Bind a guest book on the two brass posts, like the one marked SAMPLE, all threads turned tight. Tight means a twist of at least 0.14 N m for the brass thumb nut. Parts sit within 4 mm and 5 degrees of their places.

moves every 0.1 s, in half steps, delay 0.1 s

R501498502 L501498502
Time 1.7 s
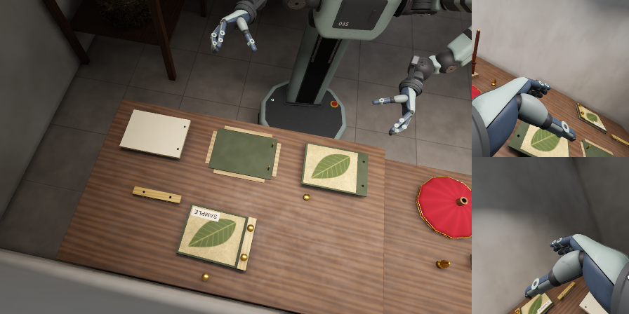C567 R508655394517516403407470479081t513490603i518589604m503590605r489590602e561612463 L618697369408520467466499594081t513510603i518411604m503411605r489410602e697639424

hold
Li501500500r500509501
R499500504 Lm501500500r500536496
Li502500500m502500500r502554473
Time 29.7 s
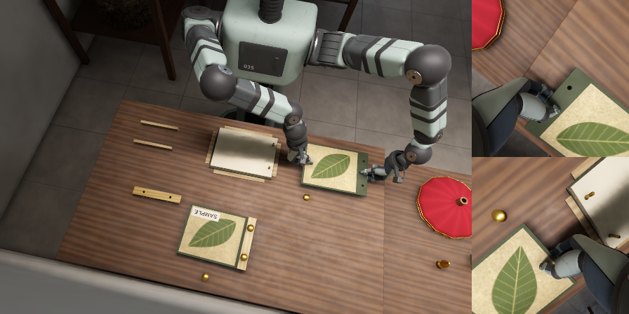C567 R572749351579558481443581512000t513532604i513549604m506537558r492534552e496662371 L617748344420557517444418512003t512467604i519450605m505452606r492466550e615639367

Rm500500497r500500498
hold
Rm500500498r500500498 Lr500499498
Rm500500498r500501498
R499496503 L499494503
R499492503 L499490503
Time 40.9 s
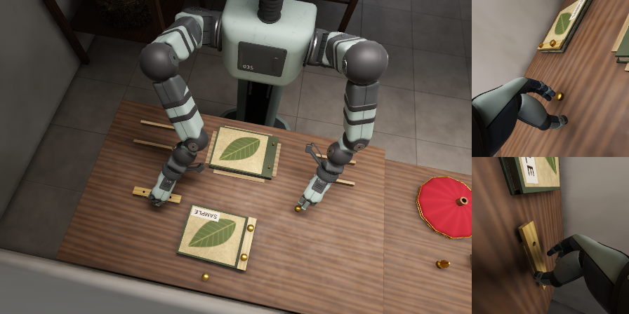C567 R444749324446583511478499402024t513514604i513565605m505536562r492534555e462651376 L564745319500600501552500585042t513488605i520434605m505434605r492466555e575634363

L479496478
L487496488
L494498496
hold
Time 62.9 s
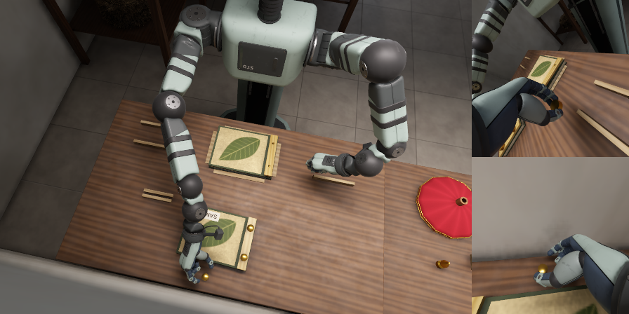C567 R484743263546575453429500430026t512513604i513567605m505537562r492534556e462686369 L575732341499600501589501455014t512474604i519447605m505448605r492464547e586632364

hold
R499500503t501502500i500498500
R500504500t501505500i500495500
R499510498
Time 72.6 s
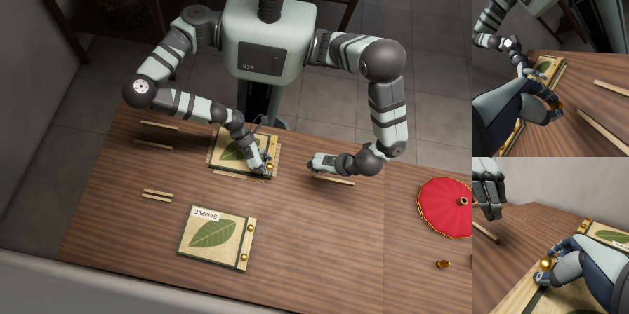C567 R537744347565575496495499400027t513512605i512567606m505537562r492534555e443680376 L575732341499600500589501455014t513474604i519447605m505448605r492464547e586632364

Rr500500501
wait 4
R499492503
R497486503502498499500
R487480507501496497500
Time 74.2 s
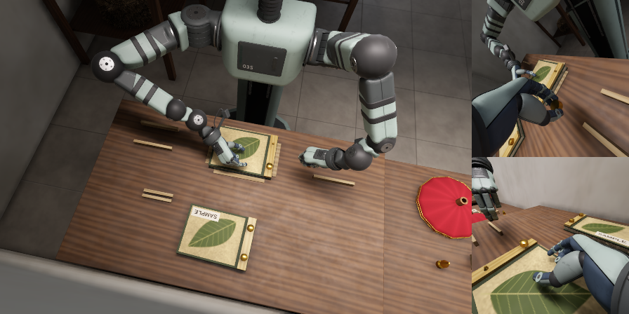C567 R513745356576565510512501401027t513512605i513567606m505537562r492534555e415686404 L566732350499600500586501449014t513474604i519447605m505448605r492464547e577630367

R487520507e494518513 L427504570500518500500
R496514501 L429510570500518500500
R501510502500500500500 L434514566500516500500
R503512501t499500500 L445518554500514500500e470500511
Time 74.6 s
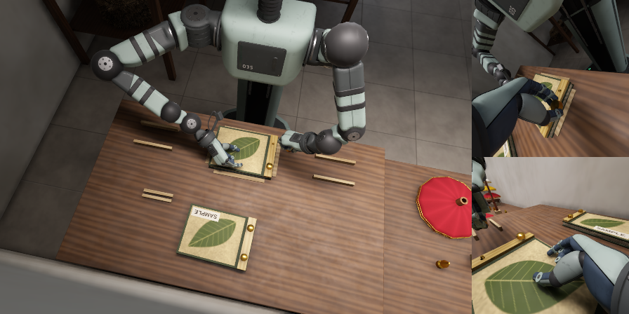C567 R511748356576564511514500401027t514512605i513566606m505537562r492534555e414688406 L550734364500600500579500438014t512474604i519447605m505448605r492464547e563628372

L459520540500510500500e496500501
R503512503t498501500 L473518526501506502500e504504494
Rt497501500 L486512515501504502500e504506492
Ri498500499 L494506508e504502494
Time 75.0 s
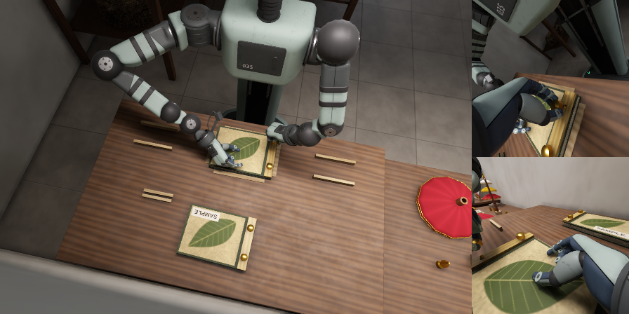C567 R511748356577563510514500401027t515512605i514566606m505537562r492534555e414689406 L543738371500600500575501434014t512474604i519447605m505448605r492464547e562629372

Ri497500499
Rt496501500
Ri497500500
Rt495501499
hold
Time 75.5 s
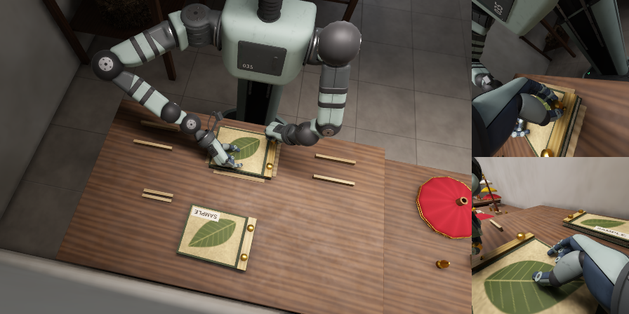C567 R511748356577563510514499401027t514512604i513566605m505537562r492534555e414689406 L543739371499600500575501433014t512474604i519447605m505448605r492464547e562629372

hold
Rt495502500i497501500 L501500497
hold
Rt494502500
L503498501
hold
L502500499t500488497
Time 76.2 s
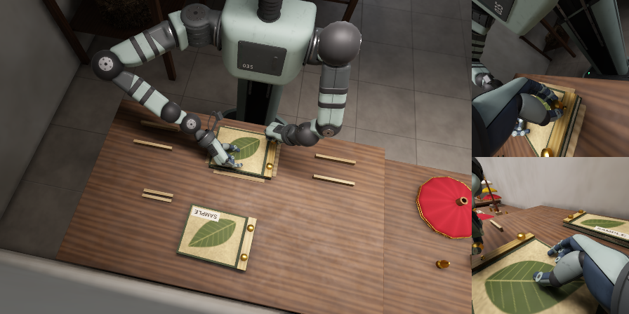C567 R511748356577563510514499401026t513512604i512566605m505537562r492534555e414689406 L543738371499600500575501433014t512474604i519447605m505448605r492464547e563629372

L502504499
Rt494501500 L501508502
L501510502
L501510502t502487496
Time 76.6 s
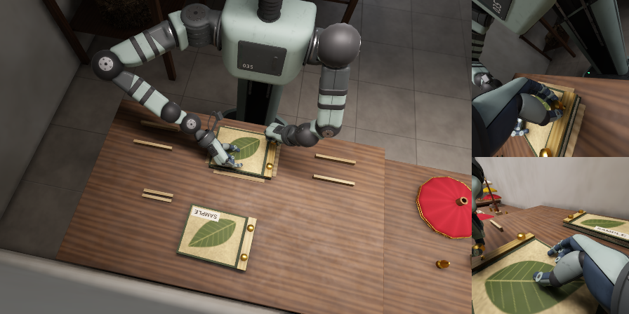C567 R511748356577563511514500401026t513513605i512566605m505537562r492534555e414689406 L543740371499600500575501434015t511475604i519448605m505448605r492464547e562630371

L502510499
Rt493501499 L502510499
L501510502
L501510502
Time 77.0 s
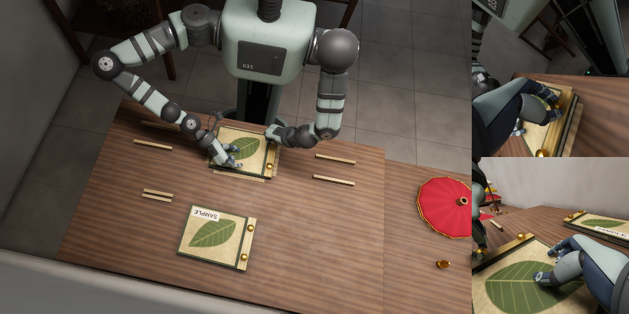C567 R511748356577563511514500401026t513512605i512566605m505537562r492534555e414689406 L543742371499600500575501433014t511475604i519448605m505448605r492464547e562632369

Ri498500501 L503510501
L502510499
L502508499
R503500501500500500500 L503498501
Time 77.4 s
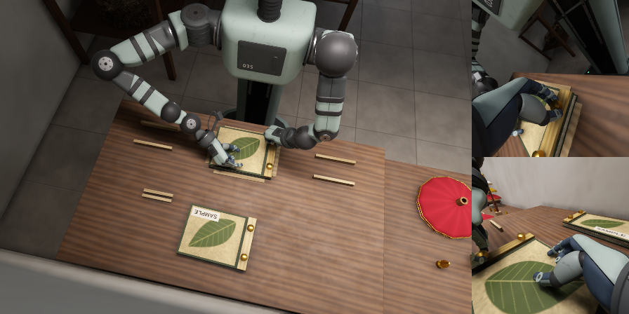C567 R511748356577563510514499401026t513513604i512566606m505537562r492534555e414689406 L543744371499600500575501433014t511475604i519448605m505448605r492464547e561633368

hold
R502502499
Rt495500500i501500499 L503500501t503487496
hold
Rt496500500
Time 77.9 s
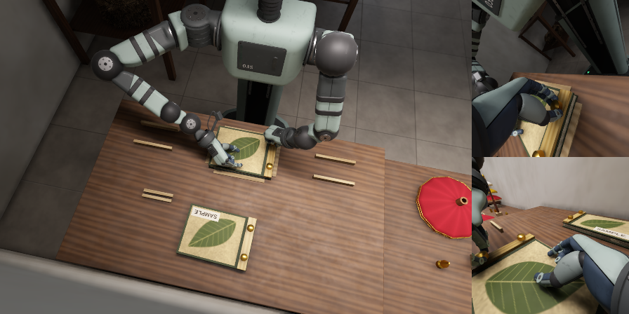C567 R511747356577563510514499401026t511512604i511566606m505537562r492534555e414689406 L543744371499600500575501433014t512475604i519448605m505448605r492464547e562633368

Lt502492498i500505498m500503499
R503504501i501500500 Lt500499500i500501500m500501500
R503506501t497500499 L503498503t500501500i500499500m500499500
R503508501 L505500509
L505504520t500501500i500499500m500499500
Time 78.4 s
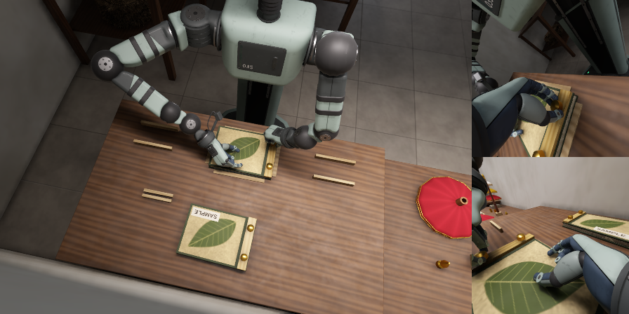C567 R511748356577563510514499401027t512512604i513566605m505537562r492534555e414689406 L543744371500600500575501433018t511477605i519447605m505446606r492464547e562632368

R503506503t496501500 L499504532503502501500m500499500
L490500531t500503500i500496500m500496500
L479500507500500500500t501504499i500493500m500493500r500501503
L472500482r500502505e507502495
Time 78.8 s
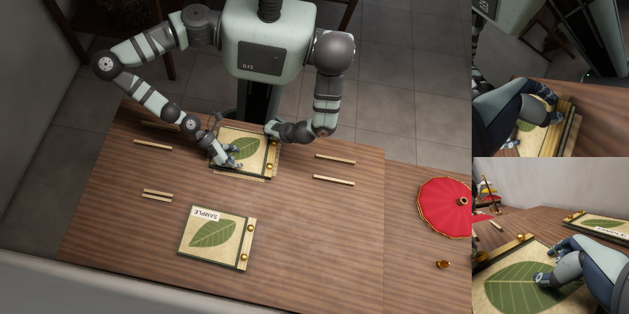C567 R511748356577563510514499401026t513512604i513566605m505537562r492534555e414689406 L542744376500600501574501433028t515483605i520443605m505443605r492464547e559632369

L473498467r500502506e521504486
L488498455t493499499r500501505
L520498448t491495499r500500504
L545500461t495495500
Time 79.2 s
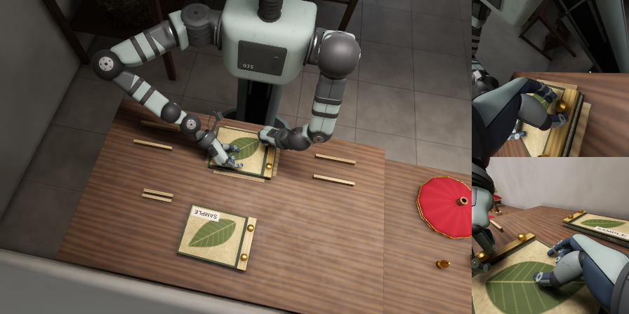C567 R511748356577563511514500401026t514512604i513566605m505537562r492534555e414689406 L541744367500600501574501433033t513485604i520439605m505439606r492466554e564633366

L546500492t499497501
Rt494500500 L538500518t501499501
Ri499500500 L532500531i501510499
L519502540t501500500i501513499
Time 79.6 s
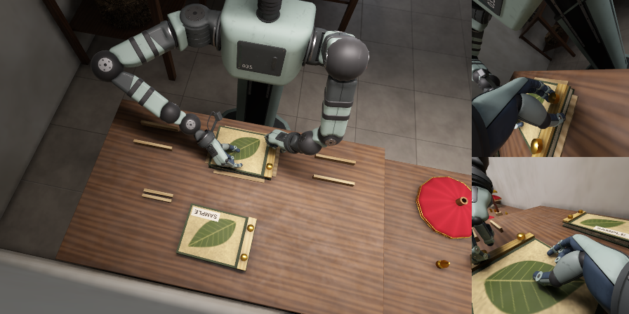C567 R511748356577563510514499401026t514513605i513566605m505537562r492534555e414689406 L547744369499600501574502433037t512483605i520434606m504432607r492466555e568632366

L487502547m501508498
Rt493499499 L461500539i500501500m501507498
R501506502 L458498513i500498500m500502499
L467498484m500499500
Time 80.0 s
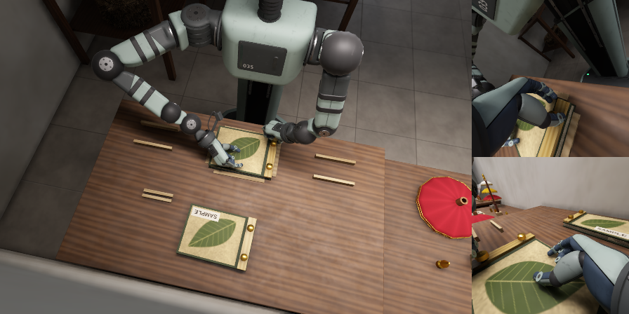C567 R511748356577563510514499401026t513513604i512566605m505537562r492534555e414689406 L542744376500600501574501433031t515484605i520441605m505440605r492466555e563632368

L474500469i500498500
L488500460t492496499
Rt494499500 L519498451t491494499
L545500459t494494499
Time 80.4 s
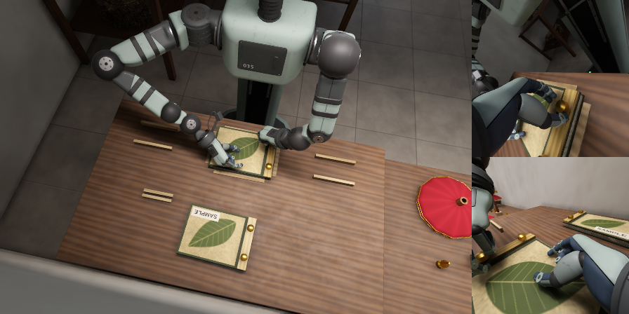C567 R511748356577563511514499401026t513512604i512566605m505537562r492534555e414689406 L540744368500600501574501433032t513484604i520439605m505439605r492466555e564633366

L545500490t499498500
L538500518t501500500
L533500533t501501500i501510499
L520502539i501513499
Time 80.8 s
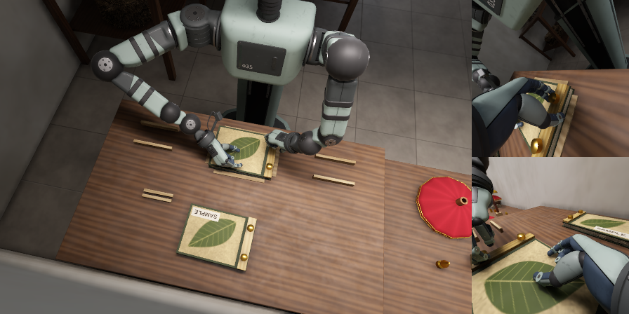C567 R511748356577562510514499401026t513513605i513566605m505537562r492534555e414689406 L547744369499600501574502433036t512482604i520434605m504432606r492466555e568632366

Ri500501500 L488502549m501508499
L460500542i500501500m501508499
L458498513i500498501m500502500
L467500484
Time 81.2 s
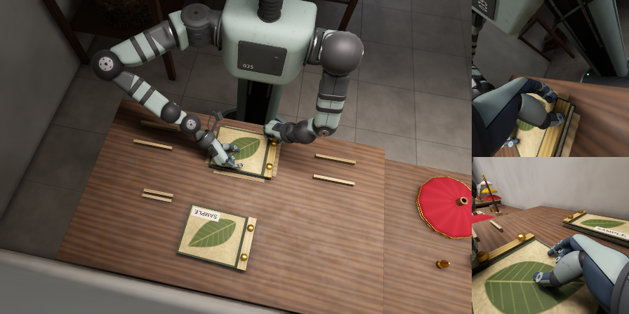C567 R511748356577563510514499401027t513512605i512567605m505537562r492534555e414689406 L542744376500600501574501433031t515484604i520441605m505440605r492466555e563632368

L474500469i500498500
L487498458t492496500m500499500
L518498449t488493500e519512483
L545500461t493493499e526510482
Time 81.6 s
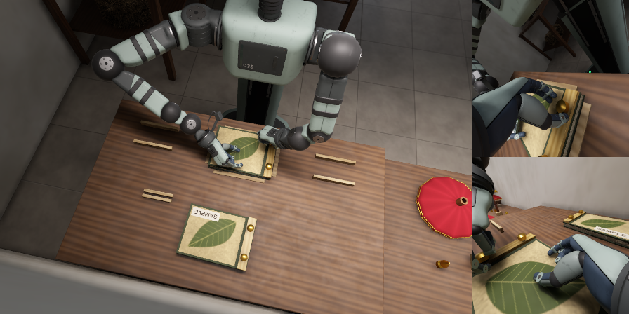C567 R511748356577563511514500401027t513512605i513567605m505537562r492534555e414689406 L540744368500600501574501433032t513484605i520439605m505439605r492466555e564633366

L546500492t499498500
Ri500499500 L538500518t501501500
Rt492500499 L534500530i500510499
Rt492499499 L520502539i499512499
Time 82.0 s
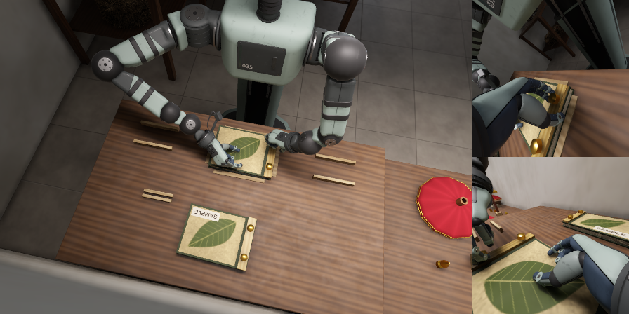C567 R511748356577562510514499401026t513512605i513566605m505537562r492534555e414689406 L547744369499600501574502433036t512482604i521435605m504432606r492466555e567633366

L488502549m501508499
L460500542i500501500m501507498
L455498512i500498501m500502500
L467500484m500499500
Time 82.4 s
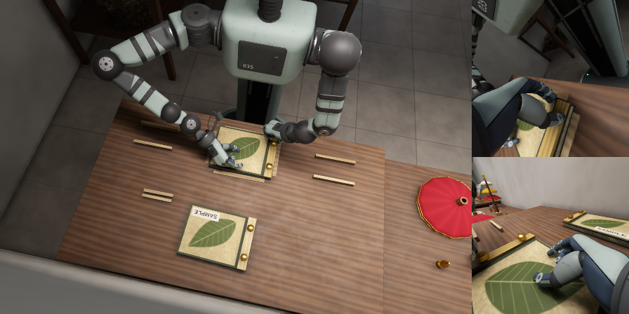C567 R511748356577563510514499401027t512512604i513566605m505537562r492534555e414689406 L541744376500600501574501433031t515484605i520441605m505440605r492466555e562632369

L476500468
L489500457t492497500m500499500
L518500449t491495500
Rt494500500 L537500455t492493499
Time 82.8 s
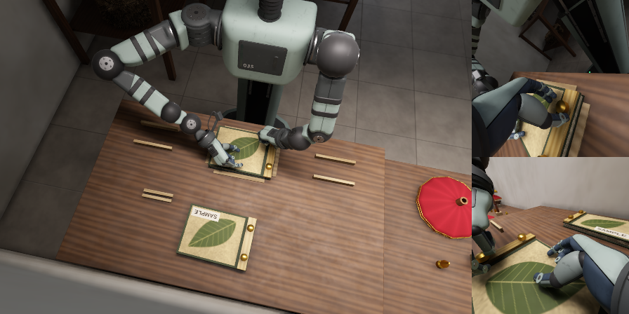C567 R511748356577563511514500401027t513512604i513566605m505537562r492534555e414689406 L541744368500600501574501433032t514484605i520439606m505439605r492466555e564634366

L530498477t498498500
Ri500501500 Lt499500500
L507500502t502501500i501506499
Rt492500500 Li501508499
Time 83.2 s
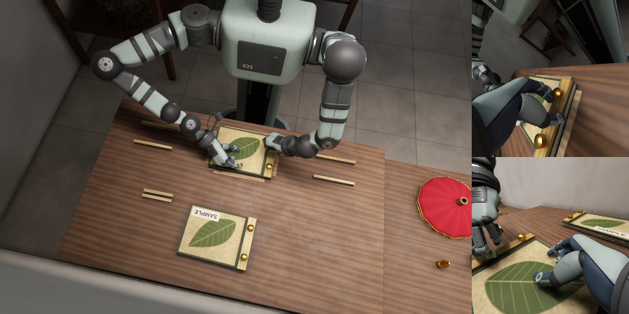C567 R511748356577563510514499401026t513512605i513566605m505537562r492534555e414689406 L543744365499600501574501433034t512482605i519433606m505439605r492466555e566634365

L510500505i501509498
R503506501 L522500515i500509498
R503508501 L533500527i500510498
Rt491500499 L535500534i501513498
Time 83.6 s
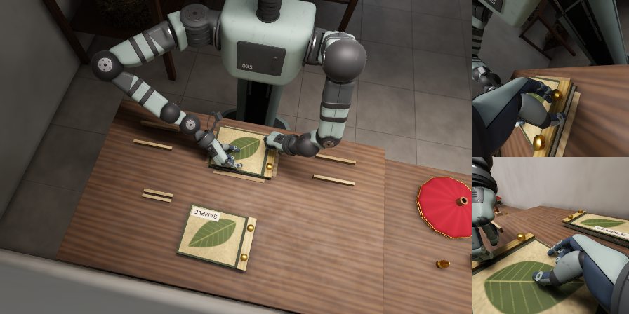C567 R511748356578562510514499401027t514512605i513567605m505537562r492534555e414689406 L545744367499600501575502433036t513483604i519431605m505437606r492466555e567633365

R503508503 L522500539i501516498
Rt490500498 L487500547i500510498m501508499
L459500540i500498501m501508499
L456500514i500494502m500502500
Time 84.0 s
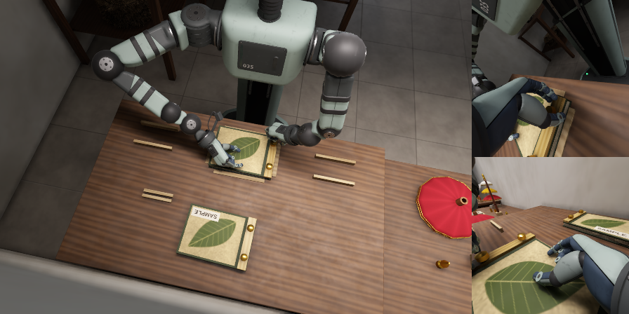C567 R511748356577563511514500401027t513512604i513567605m505537562r492534555e414689406 L544744376499600501574501433027t513482604i520446604m505439605r492466555e563632368

Rt491500499 L467500484i500493502
L476498468501500502500t497499500m500498500
L489498457m500499500
L518500449t490495500
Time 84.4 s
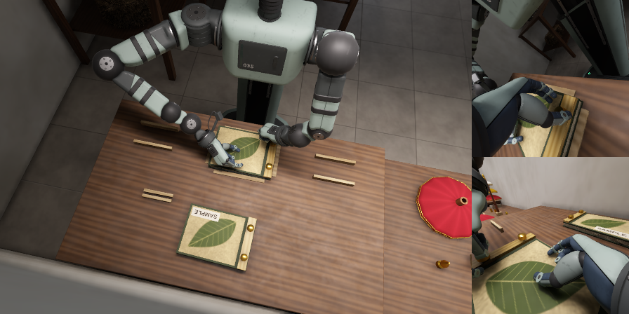C567 R511748356577563511514500401027t513512604i513567605m505537562r492534555e414689406 L539744371500600501575501433036t518488605i520439606m505439605r492466555e562633367

Rt492499500 L543500459t491493499e524508485
L546500492t498498500
R501508502i499500500 L538500518
L533500533t502501500i500510499
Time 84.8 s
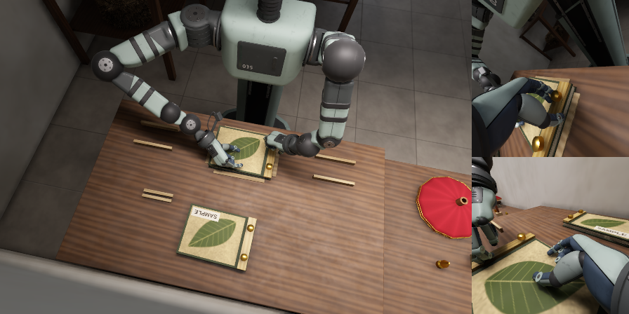C567 R511748356578562510514499401027t514512605i513567605m505537562r492534555e414689406 L546744367498600501574502433036t511482605i520430606m505437606r492466555e566633365

L519500540i499512499
L488500549i499508499m501507499
L460500542i500501500m501507499
Rt491500499 L457500511i500498500m500502500
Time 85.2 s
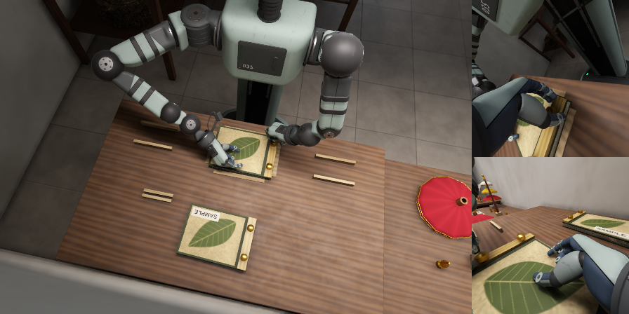C567 R511748356577563510514499401027t513512605i512566605m505537562r492534555e414689406 L543744376499600501574501433030t512483605i520442605m505439605r492466555e562632368

L469500484
L476500468m500499500
L489500457t492497500
L517500447
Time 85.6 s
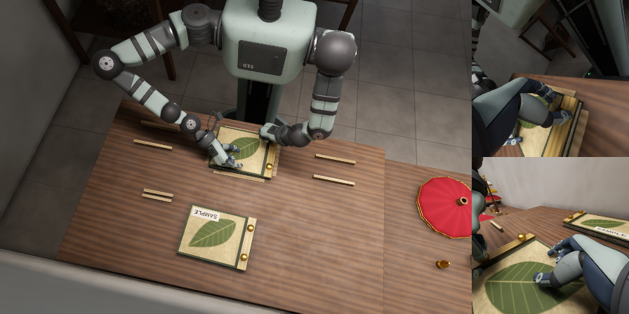C567 R511748356577563511514499401027t512512604i512567605m505537562r492534555e414689406 L539744371500600501575501434037t519489605i520439605m505439605r492466555e561633367

Rt492500500 L542500457t489492499
Rt492501500 L545498490t497497499
L537498521t500499500
L534500535t502501500i501509499
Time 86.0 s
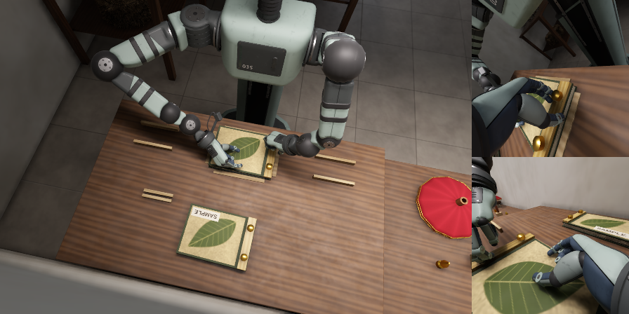C567 R511748356578562511514499401027t514512605i513567605m505537562r492534555e414689406 L545744367498600501574502433035t511481604i519430606m505437606r492466555e566633366

L520500539i501512499
L487500547m501507498
Rt492500499i500499500 L460500542i500501500m500506498
L458500513i500498500m500502499
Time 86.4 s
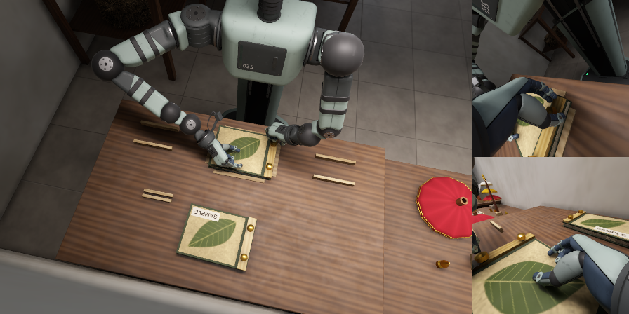C567 R511748356577563511514499401027t513512605i512567605m505537562r492534555e414689406 L543744376499600501574501433029t512482604i520442605m505439605r492466555e562632368

L469500484m500500501
Rt492500499 L476500468m500499501
L489500457
L517500447499502503500t486495500
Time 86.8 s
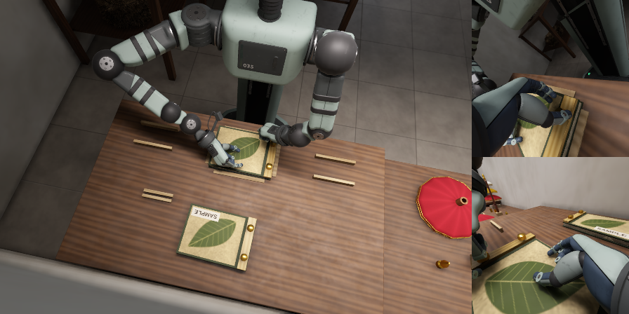C567 R511748356577563511514499401026t513512604i513566605m505537562r492534555e414689406 L540744370499600501574501433034t516486605i520439605m505439605r492466555e562633367

L540500458t489493499
Ri500501500 L545498490t498498500e516502492
L538500518t501500500
Ri499501500 L533500533t503501500i500510500
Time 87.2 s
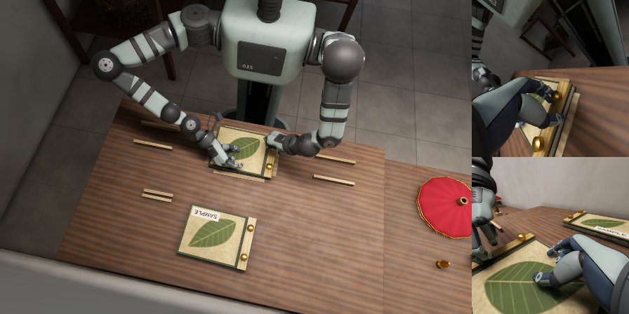C567 R511748356577562510514499401026t514512604i513566605m505537562r492534555e414689406 L546744367498600501574502433036t511482604i520430606m504437606r492466555e565634365

Ri499501500 L519500540i500512499
L487500547m501508498
L460500542i500501500m501507498
L456500514i500498500m500502499
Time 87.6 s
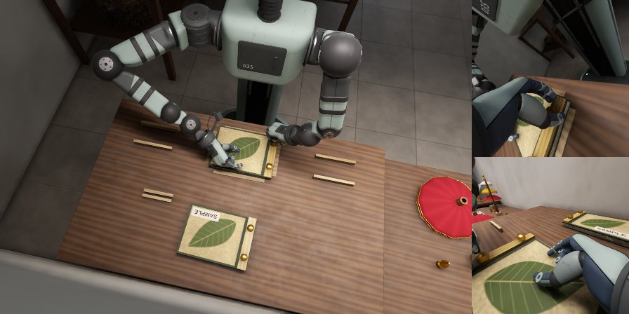C567 R511748356577563510514499401027t513512604i512566605m505537562r492534555e414689406 L543744376499600501574501433029t513483604i520441605m505440605r492466555e561632368

L469500484m500499500
L476498468
L489500457t492497500
L517500445t489496500
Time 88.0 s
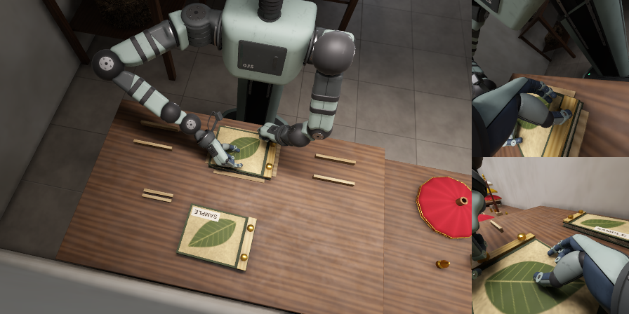C567 R511748356577563511514499401027t513513604i512567605m505537562r492534555e414689406 L539744371500600501574501433036t521488605i520439605m505439605r492466555e561633368

L536500453t489493499
L530500477t497498500
Lt499500500
L508500499i500507500
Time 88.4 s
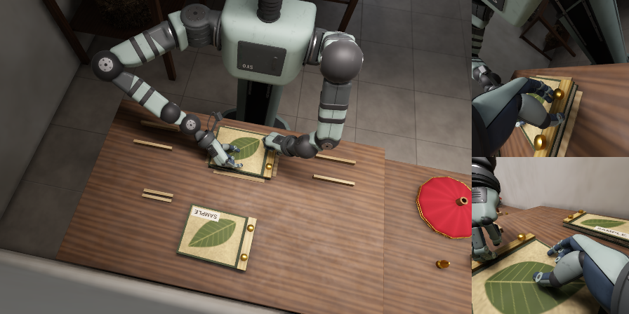C567 R511748356577562510514499401027t513512604i513567605m505537562r492534555e414689406 L543744365499600502574502433034t511482604i520432605m505439605r492466555e565634365

Li500509500
Ri499499500 L512500504t501500500i500510499
L522500513i500512499
L532500525i500513498
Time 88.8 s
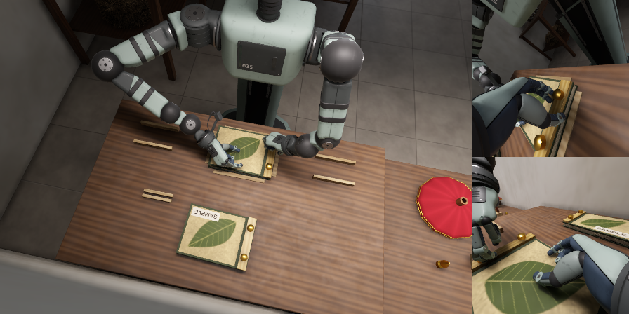C567 R511748356578562510514499401026t514512604i513566605m505537562r492534555e414689406 L544744366498600501574502433035t512482604i519432606m505439605r492466555e565634365

Rt492499500 L535500532i500515498
L522500539i499516498
L486500545i499510498m501508499
L457500541i500497501m501507499
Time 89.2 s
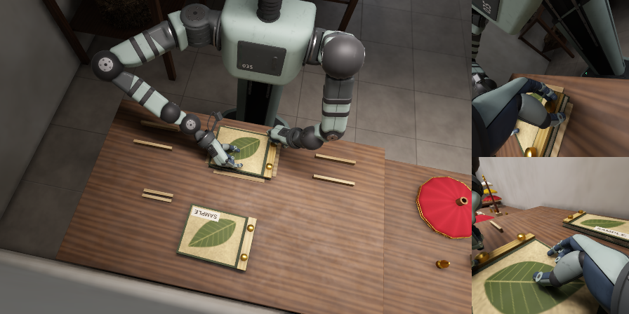C567 R511748356577563510514499401027t513512605i512566605m505537562r492534555e414689406 L546744374499600501574502433028t513482604i519447604m505438605r492466555e564632367

Ri500501500 L456500514i500493501m500502500
Rt492500499 L469498485i500492501
L476498468m500499500
L489500457t492498499
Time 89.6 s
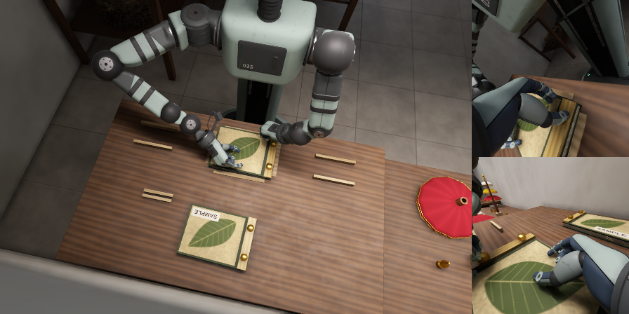C567 R511748356577563510514499401026t513513605i512566605m505537562r492534555e414689406 L540744374500600502574501433034t524486605i520440605m505440605r492466555e560633368

Rt493499499 L517500447t489496500
L542500457t489493499
L545500490t497498500e516502492
L538500518t499500500
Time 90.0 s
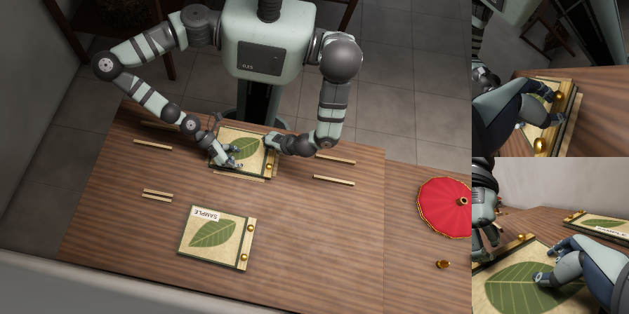C567 R511748356577562510514499401027t514512604i513566605m505537562r492534555e414689406 L544744366498600501574502433034t511482604i519431606m505439605r492466555e565634365

L533500533i501509500
L521500541i501513499
L492500554t501500500i501512499m501505499
Rt492500500 L463498545i500504500m501506499
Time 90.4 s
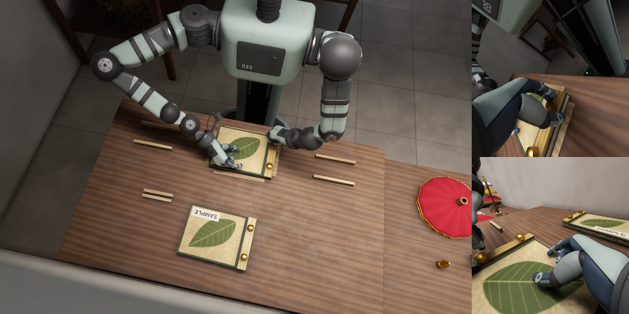C567 R511748356577563510514499401027t513512604i513566605m505537562r492534555e414689406 L546744374499600501574502433030t512482604i520441605m505438605r492466555e563633367

L458498513i500498500m501502500
L466500482m501500500
L476500468i500497500m500499500
L490500459t492497500
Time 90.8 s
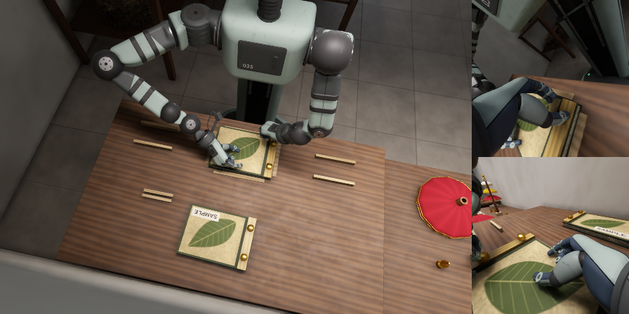C567 R511748356577563510514499401027t513512605i512567605m505537562r492534555e414689406 L540744374500600502574501433033t525485604i520440605m506439605r492466555e559633369

L519500445t487497500
L539500448t482496500
L544502486t493498499
L537500521t499500500
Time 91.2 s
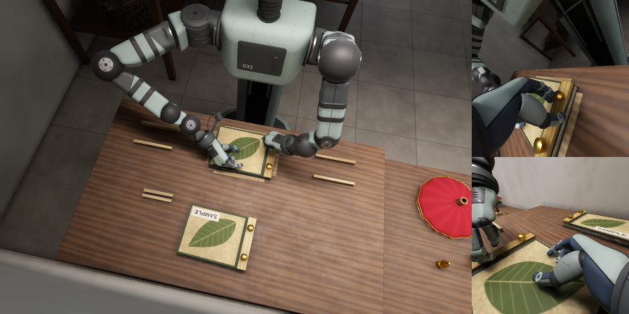C567 R511748356578562511514499401027t514512605i513565605m505537562r492534555e414689406 L544744366498600502574502433035t510482604i519431606m505439605r492466555e564634365

L534500535t502501500i501510499
L519500542i501513499
L493500558i500514499
Rt492501499 L470500553m504504499
